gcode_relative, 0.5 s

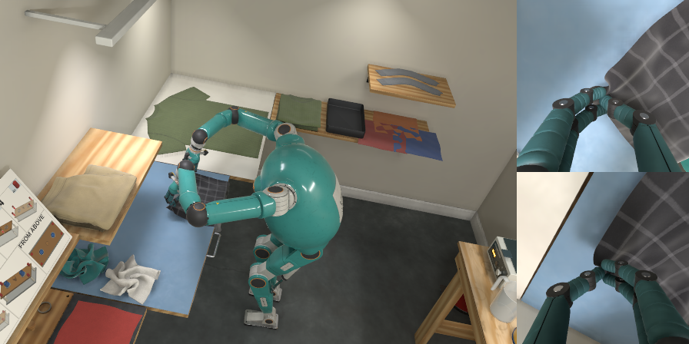R 536 -113 861, 24 0 -97, -69 70 -17, 0, tips 0 -6 143, 12 6 145, -12 7 146. L 538 131 866, 24 0 -97, -69 -70 -17, 0, tips 0 3 144, 12 -4 147, -12 4 143. Base. Camera 124 1560 2351, 3 -77 -64, -98 -14 13

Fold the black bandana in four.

T1 G91 G1 X26.9 Y-4.3 Z14.9 A0.4 B-8.2 C-0.1 S0.0
T2 G91 G1 X26.7 Y3.5 Z13.6 A0.0 B-8.6 C0.0 S0.0
